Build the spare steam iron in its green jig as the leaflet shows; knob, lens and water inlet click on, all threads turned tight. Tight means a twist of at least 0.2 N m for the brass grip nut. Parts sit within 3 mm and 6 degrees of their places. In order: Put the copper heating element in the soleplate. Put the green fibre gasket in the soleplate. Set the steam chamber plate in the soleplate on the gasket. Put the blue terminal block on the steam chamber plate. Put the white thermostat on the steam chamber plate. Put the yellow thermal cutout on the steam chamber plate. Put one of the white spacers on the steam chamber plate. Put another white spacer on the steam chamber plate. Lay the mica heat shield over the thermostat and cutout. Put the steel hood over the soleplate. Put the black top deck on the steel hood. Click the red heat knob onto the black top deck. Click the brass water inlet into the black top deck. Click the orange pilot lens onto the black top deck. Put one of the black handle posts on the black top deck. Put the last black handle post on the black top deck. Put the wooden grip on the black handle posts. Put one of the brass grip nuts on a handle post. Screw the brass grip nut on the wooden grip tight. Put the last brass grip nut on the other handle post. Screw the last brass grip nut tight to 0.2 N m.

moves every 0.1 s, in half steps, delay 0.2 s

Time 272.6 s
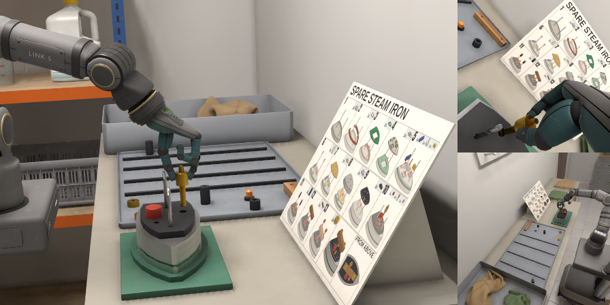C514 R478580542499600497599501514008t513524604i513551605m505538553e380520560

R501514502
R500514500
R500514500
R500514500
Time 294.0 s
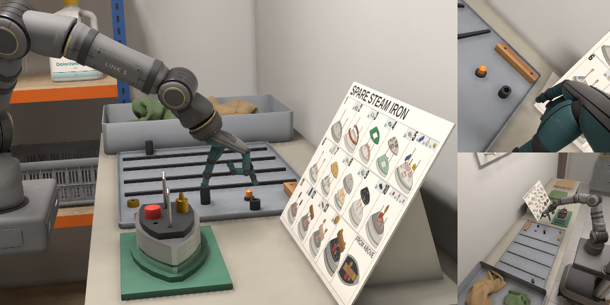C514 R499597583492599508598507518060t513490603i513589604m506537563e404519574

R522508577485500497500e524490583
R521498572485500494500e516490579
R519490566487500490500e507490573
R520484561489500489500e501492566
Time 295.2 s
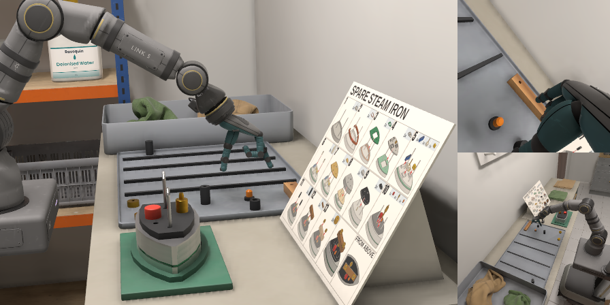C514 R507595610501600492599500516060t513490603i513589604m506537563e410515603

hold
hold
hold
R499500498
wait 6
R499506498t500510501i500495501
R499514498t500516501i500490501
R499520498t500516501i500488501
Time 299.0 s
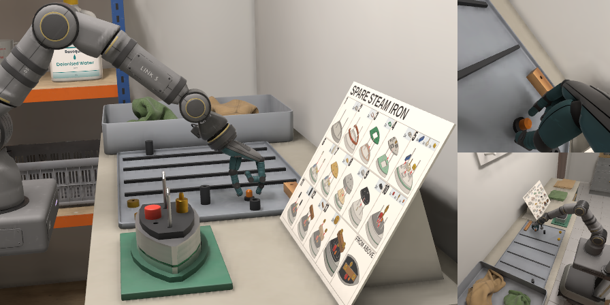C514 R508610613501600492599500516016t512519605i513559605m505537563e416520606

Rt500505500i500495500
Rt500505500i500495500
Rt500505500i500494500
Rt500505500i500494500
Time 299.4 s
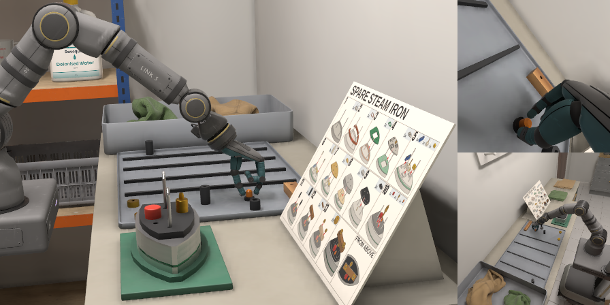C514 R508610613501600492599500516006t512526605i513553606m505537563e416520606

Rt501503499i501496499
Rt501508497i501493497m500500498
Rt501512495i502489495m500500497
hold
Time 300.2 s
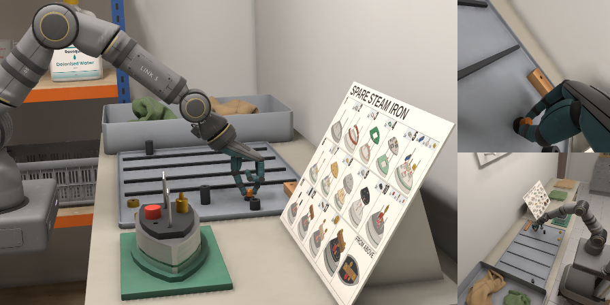C514 R508610613501600492599500516002t513529604i513550605m505537559e416520606

hold
R499486496t501511497m500500497
R497472490
R488456471
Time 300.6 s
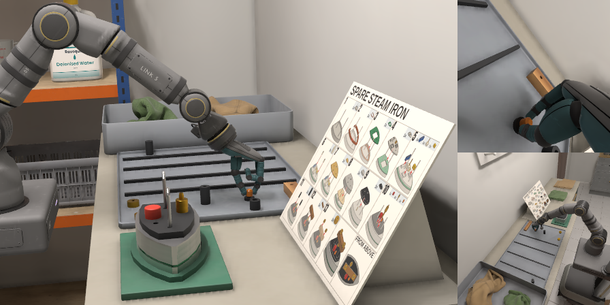C514 R508610613501600492599500516002t513529604i513550605m505537557e416520606

R476448450m500501498
R463438424
R455430408497500500500
R451424396
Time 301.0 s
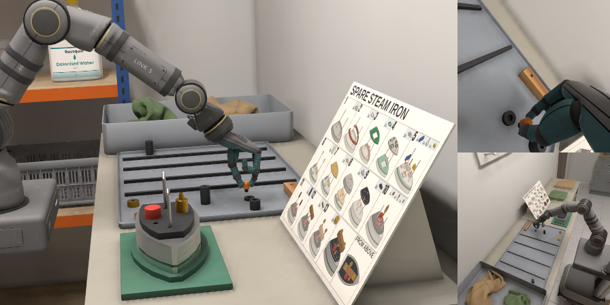C514 R505602607502600492599500516003t513529604i513550605m505538553e411516602

R449422393
R447426391
R446428390
R447434387
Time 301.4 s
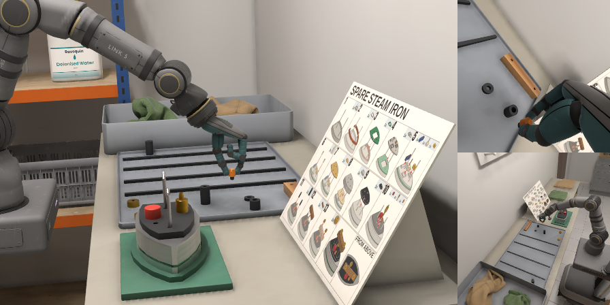C514 R497590591502600490599500516003t513529604i513550605m505538553e400510595

R445440385
R444448381
R443456379497500500500
R441466376
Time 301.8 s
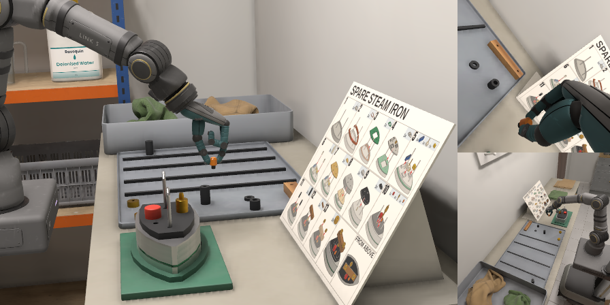C514 R489582575502600490599500516003t513529604i513550605m505538553e393508593

R439476375
R440486372
R440496372
R441510373
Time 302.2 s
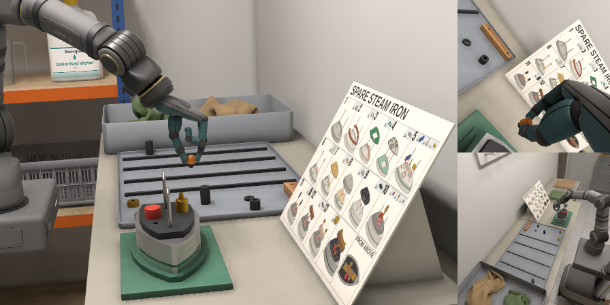C514 R479576553502599489599500516003t513529604i513550605m505538553e389507591

R443526379497502500500
R453544402
R466558428
R479560458
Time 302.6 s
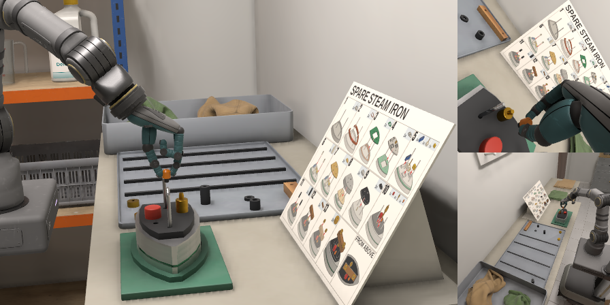C514 R471578536502599489599499515003t513529604i513550605m505538553e389508586

R490552477500500500500
R497534492t502512496
hold
hold
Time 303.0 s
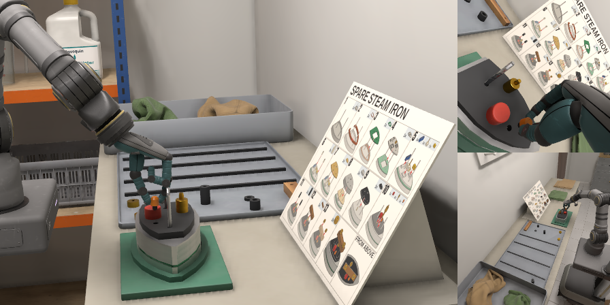C514 R467587528503599488599499515003t513529604i513550605m505538553e391511580

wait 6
R501500502
hold
hold
R503506500
R502512499503500500500
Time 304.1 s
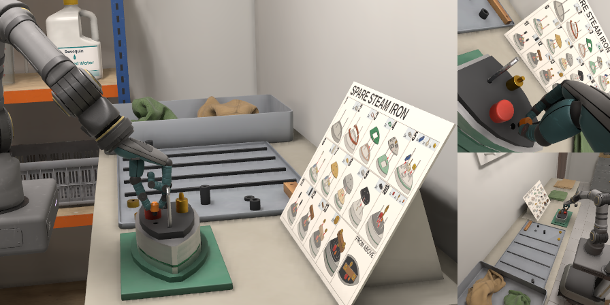C514 R467588528503599488599499515002t513529604i513550605m505538553e391511579

R502516499
R502516499504500499500
R500514500
R500512500
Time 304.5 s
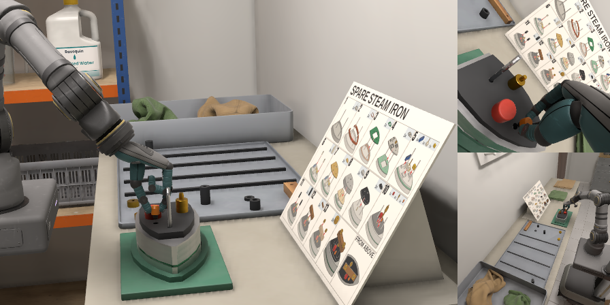C514 R467590528503599490599499515002t513529604i513550605m505538553e392512578

R500512500
R501510502
R501512502
R501510502
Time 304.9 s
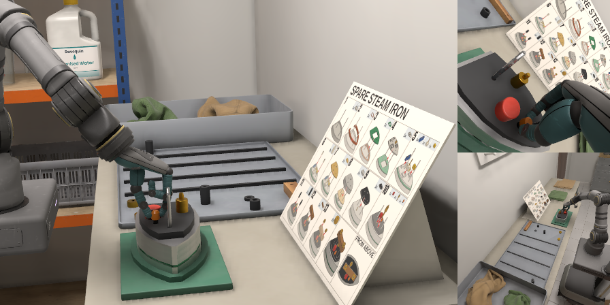C514 R467592528503600491599498515002t513529604i513550605m505538553e392512577

R502508499
hold
hold
hold
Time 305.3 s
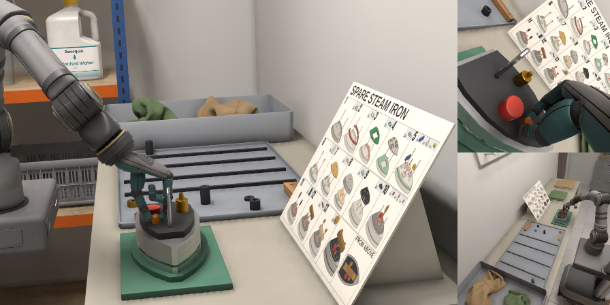C514 R467594528503600491599498515002t513529604i513550605m505538553e392512577

Rt501506499i501495499
Rt499500500i500499500
Rt500499500i500501500
Rt500499500i500501500
Rt500498500i500502500
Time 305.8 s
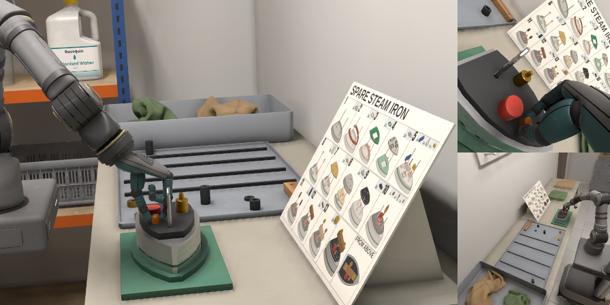C514 R467594528503600491599498515005t513527605i513551605m505538553e392512577

Rt500497500i500503500
Rt500496500i500504500
Ri500502500
hold
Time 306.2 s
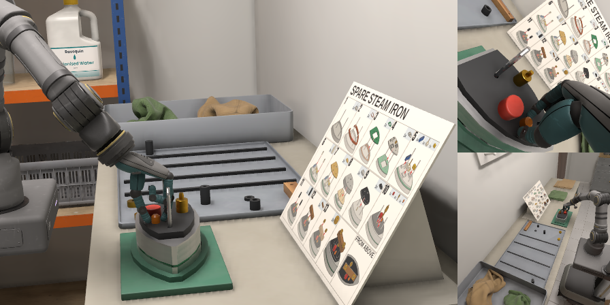C514 R467594528503600491599498515009t513525605i513555605m505538553e392512577

Rt501500500
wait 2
R501486502
R501472502500498500500
R500466500503492495500t500499500m500499503
R499472498508484491500t499499500m500500505
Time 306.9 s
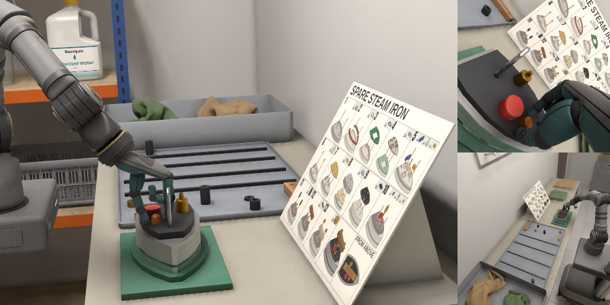C514 R467593528503600491599498515011t513523605i513555605m505538553e392512577

R498480497513474484500i499501500m500500505
R499484496516468482500m500500502
R499488496517466479500m500500502
R501492494517466479500m500500502
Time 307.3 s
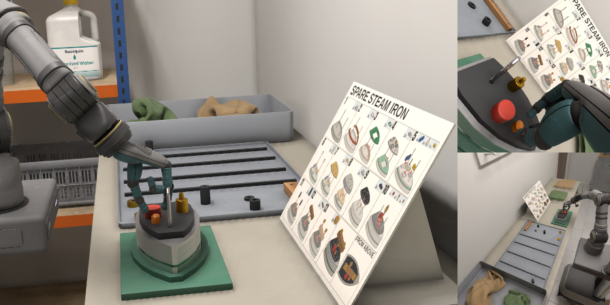C514 R467589528509600495597493524011t513523605i513556605m505537558e391513575

R499496496515468480500
R500498497514472482500m500500502
R500500497512478486500
R500500497507484489500m500500502
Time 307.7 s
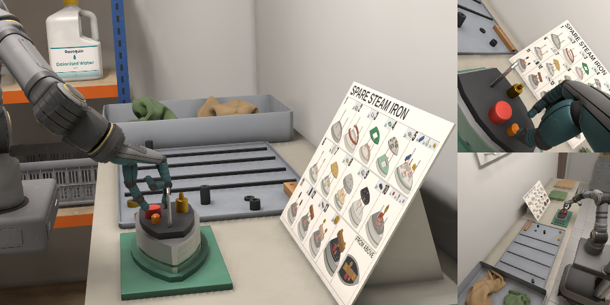C514 R467587528519598507589480540012t513523605i513556605m505537560e392517568

R500500497505492493500
hold
hold
R501500502
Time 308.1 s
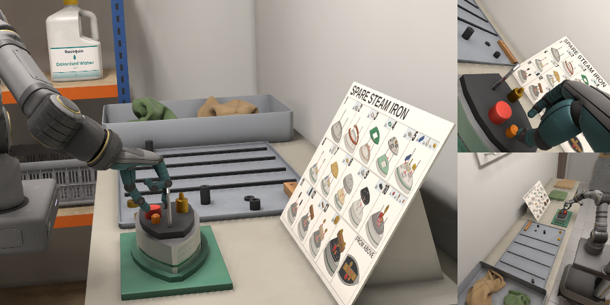C514 R467587528524596512585473546012t513523605i513556605m505537561e392519565

Rm500499501
hold
Rt504501500i500503500m500500501
Rt524512497i499518500m499502514
Rt539528487i501540493m497523537
Rt538543473i505553481m496566537
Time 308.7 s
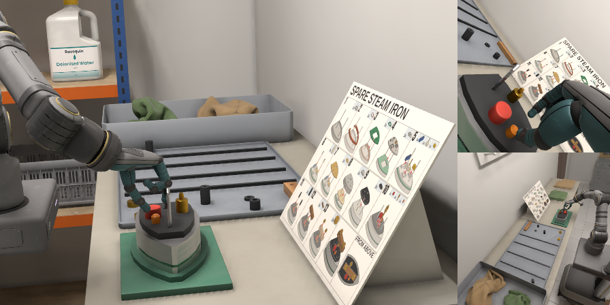C514 R467587528524596513584472546011t513523605i513557605m506536563e392520564

Rt517549464i509541480m497588506
Rt495541468i507524484m501568486
Rt491522482i506509492
Rt494507495i502500500m502506494
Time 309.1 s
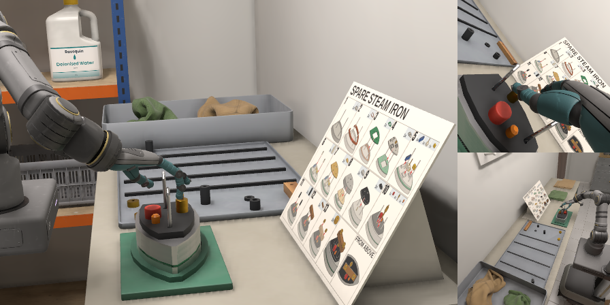C514 R467587528524596513584472546028t560571574i518613589m501611599e392520564

Rt499494505i496482515m500481512
Rt494482511i492456522m500440515
Rt485471510i494436516m501418486
Rt474464501i498443505m502435463
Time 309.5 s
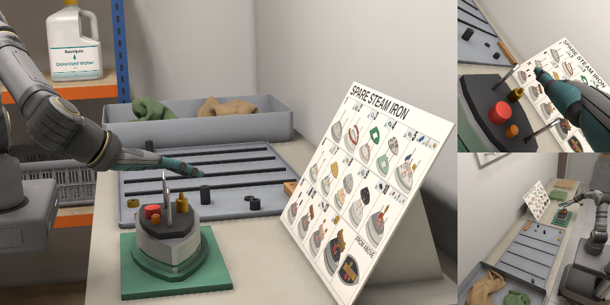C514 R467587528524596513584472546016t551582567i519606595m503614597e392520564

Rt474468494m502470465
Rt483482493i500488497
Rt492491497i500496499m500498494
Rt496498496m500500495
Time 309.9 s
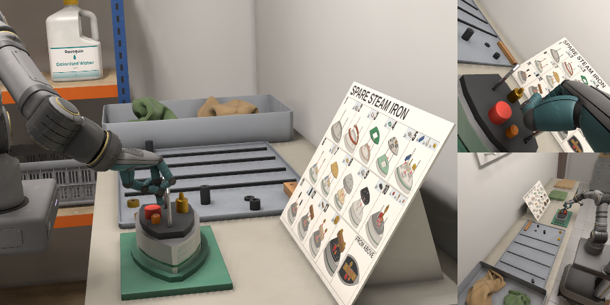C514 R467587528524596513584472546000t527547572i514544606m505538570e392520564

R501504502t498499498
R501510502t499499499
R501516502t499499499
R501516502
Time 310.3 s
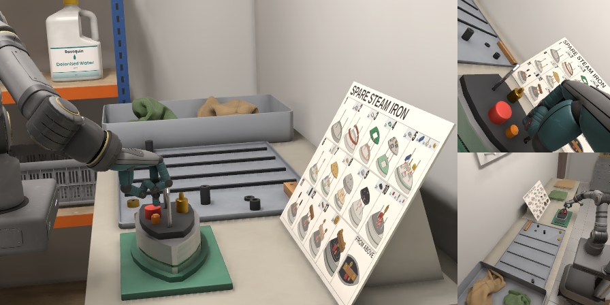C514 R467588528524596513584472546000t519538568i514541605m505537563e392520564

R501516502
R501514502
R500514500
R500514500
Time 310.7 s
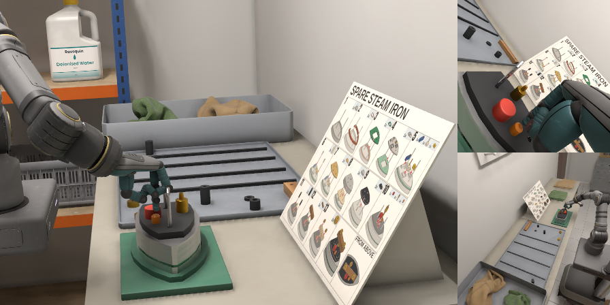C514 R467590528524596513584472546000t518537567i514540605m505537563e392520564

R500514500
R500516500
R501520502
R503524500
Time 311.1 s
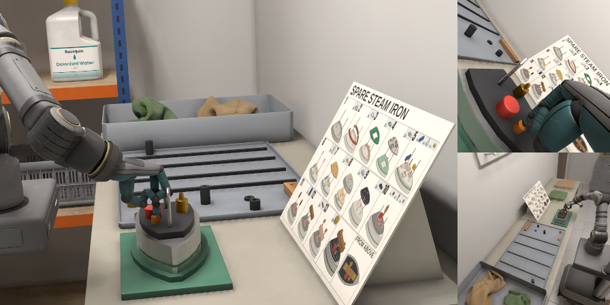C514 R467591528525596513584472546000t518537567i514540605m505537563e392521563

R502526499
R502528499
R502528499
Ri500499500
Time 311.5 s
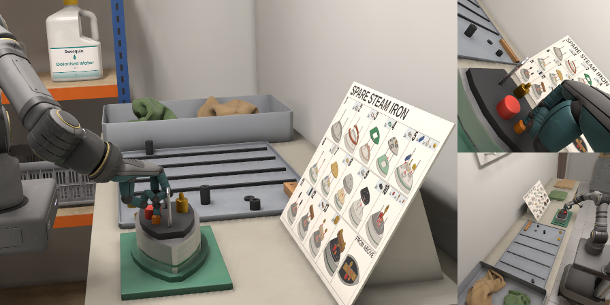C514 R467592528525596513584472546000t518537567i514541605m505537563e392521563

hold
hold
R500504500
R500480500
R501458502
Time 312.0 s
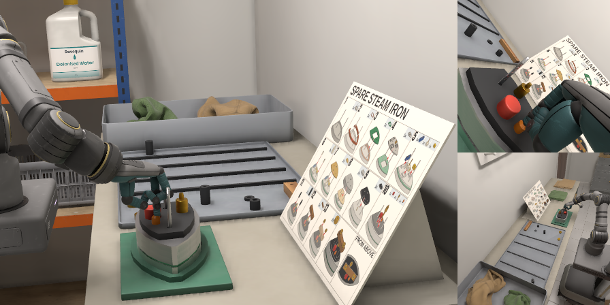C514 R468592528526596513584471546000t518537567i514541605m505537563e393521563

R502440503i500499500
R501436504
R501446504
R502466503i500501500
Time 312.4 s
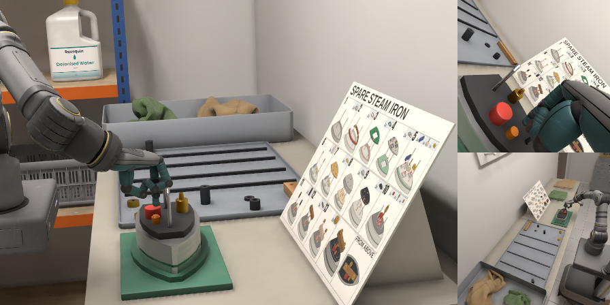C514 R467585528524596513584472546000t518537567i515540604m505537563e392519566

R502482503
hold
R501498502500498500500i500501501
hold
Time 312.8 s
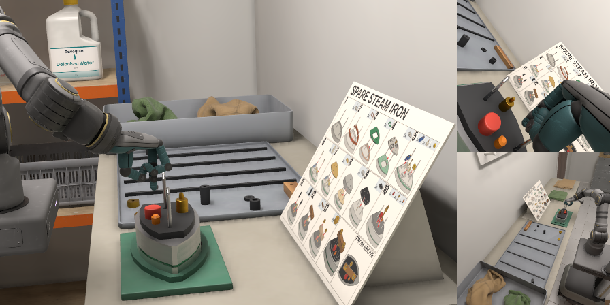C514 R468580529524596513584472546000t518537567i515538604m505537563e391517567

hold
Ri500501500
Rt500501502i499504501
Rt499499515i498515504
Rt497484532i497532503
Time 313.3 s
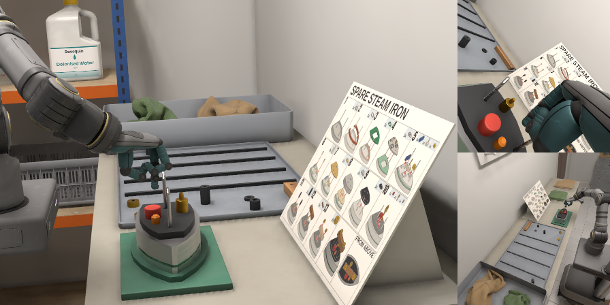C514 R468580529524596513584472547000t518537567i515539604m505537563e391518567

Rt496464533i499540499
Rt496456520i500534496
hold
Rt499483499
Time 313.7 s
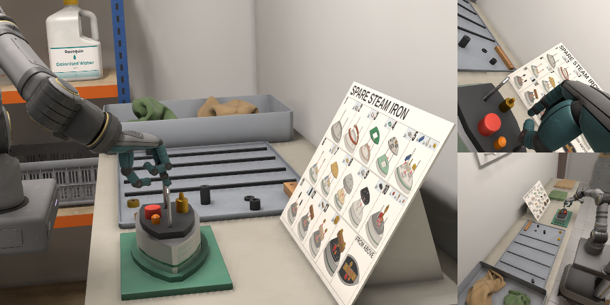C514 R468580529524596513584472547027t514515603i512573608m505537563e391518567

hold
Rt500497499
hold
R503500508501502502500t500506501i500494501
R506500523501504504500t500512501i500489501
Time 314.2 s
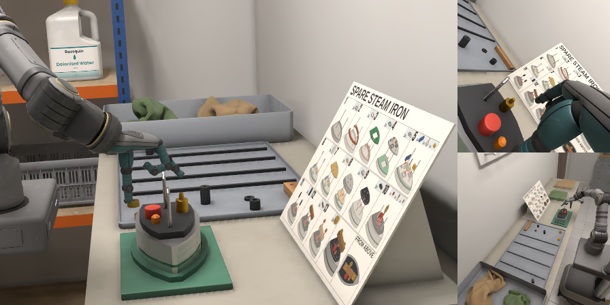C514 R468580529524596513584472547059t513490603i513587604m505537563e391518567

R511500547501506507500t500515501i500488500
R516502572502510509500t500512500
R521504595503512513500t500512500i500493499
R527510616504514515500t500511500i500489500
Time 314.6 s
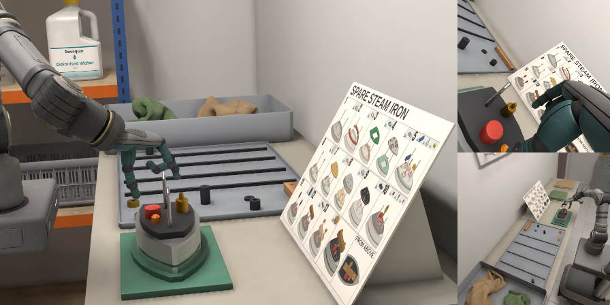C514 R468581533522597513586474545040t513503605i513574606m505537563e391516569

R529514630504516518500t500504500i500496500m500500499
R530518639504516518500i500499500m500499500
R530522642504516518500t500502500i500497500m500499500
R532526641502516516500t500503500
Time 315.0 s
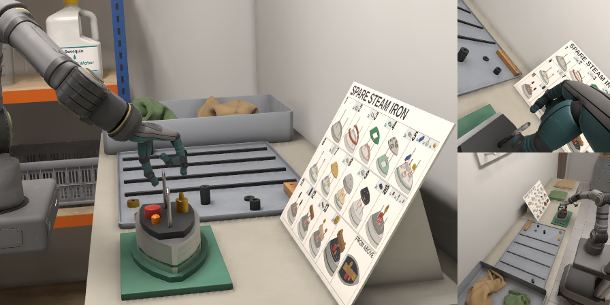C514 R472582551516598514591480537026t513513605i513567605m505537562e390511579

R530530639504516515500t500502500i500497500
R530532639504516515500t500507499i500493499m500501499
R530534639504516515500t500501500i500498500m500501500
R530536639504514515500i500501500
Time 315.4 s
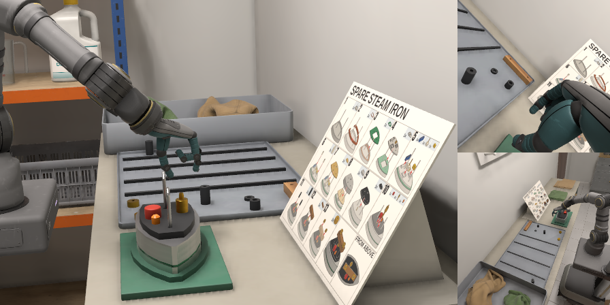C514 R477586573508599514595488529022t513515605i513563605m505536562e389507589

R530534629504514515500
R526530614503512513500
R522524592503512510500
R516518572502510509500
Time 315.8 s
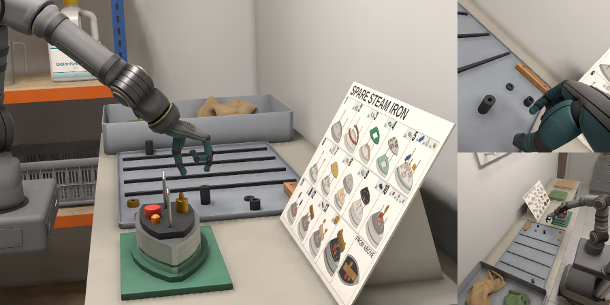C514 R482593596500599516598497520021t513516605i513563605m505537562e391507594

R511512547
R507506525
hold
hold
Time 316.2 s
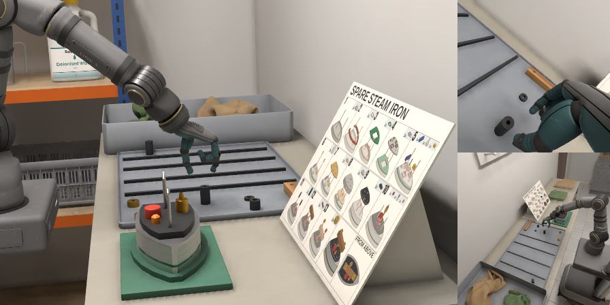C514 R484595606497599517599500516022t513516605i513563605m505537562e393508595

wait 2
R501508504
R502518509
R503532513
R504544518
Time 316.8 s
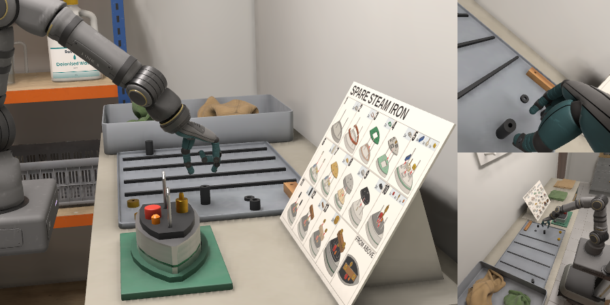C514 R484596607497599517599500516022t513516605i513563605m505537562e394508595

R504548515
R503546513
R502536506
R501524504
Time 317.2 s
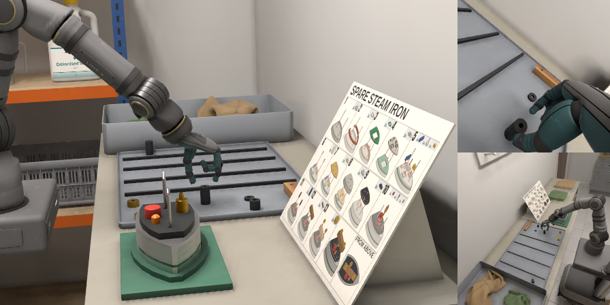C514 R484603609497599517599500516022t513516605i513563605m505537562e398510593

R501514502
hold
hold
hold
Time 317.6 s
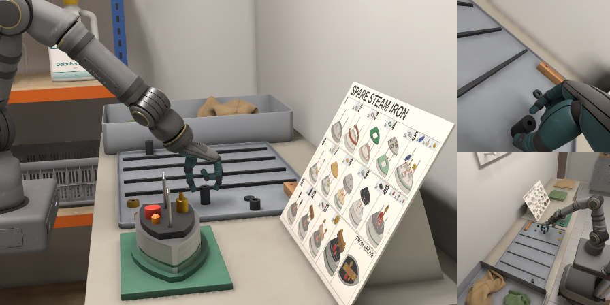C514 R484606610497599517599500516022t513516605i513563605m505537562e400511592

Rt500503500i500498500
Rt500505500i500495500
Rt500505500
Rt500505500i500495500
Rt500504500i500496500
